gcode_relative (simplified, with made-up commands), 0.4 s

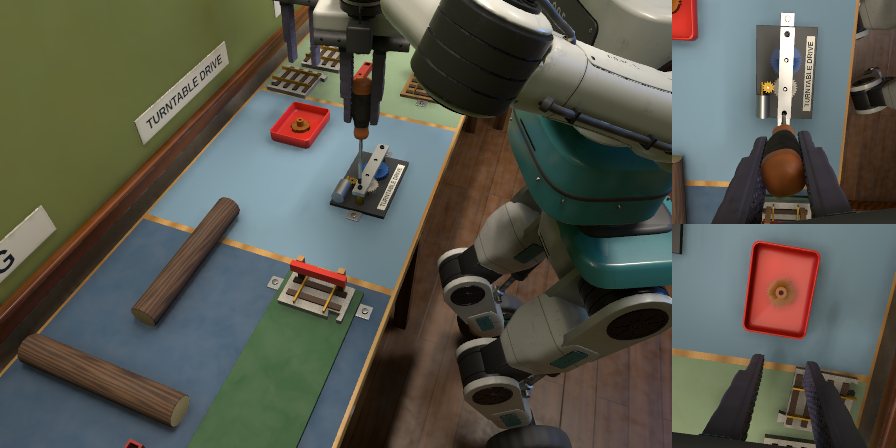R 499 -320 929, 0 0 -100, 92 -39 0, 40. L 401 -14 1000, 0 0 -100, -98 22 0, 29. Base. Camera 450 640 1455, -1 -68 -73, -100 3 -2

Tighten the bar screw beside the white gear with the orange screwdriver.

T2 G91 G1 X0.1 Y-0.2 Z-0.4 A0.0 B-0.1 C49.0 S0.1
